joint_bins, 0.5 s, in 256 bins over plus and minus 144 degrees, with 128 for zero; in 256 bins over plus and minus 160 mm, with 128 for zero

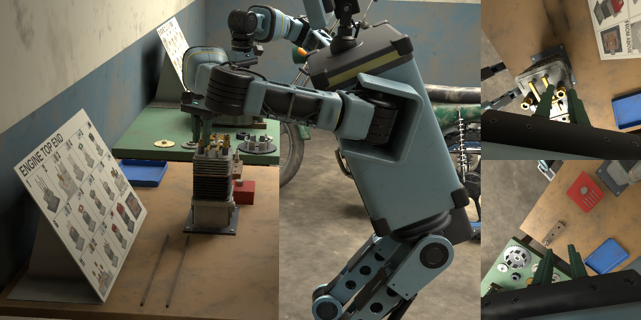R joints 155 69 -108 122 111 -98 89, 390 -329 316, 0 0 -100, 60 80 0, 25. L joints 128 16 -93 95 -79 90 134, 474 20 246, 0 0 -100, 83 -56 0, 25. Torso joints 413. Base. Camera 292 1693 760, 4 -95 -32, -100 -6 3

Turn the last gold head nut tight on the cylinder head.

128 128 128 128 128 128 128 59 128 128 128 128 128 128 135 0 128 128 128 128
